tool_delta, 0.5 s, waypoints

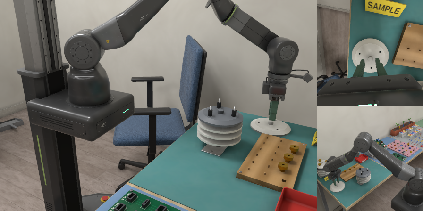R 394 429 937, 0 100 0, -29 0 -96, 32. Base. Camera 480, 0 39 92, 100 0 0

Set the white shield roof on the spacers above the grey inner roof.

R500501523500500500500
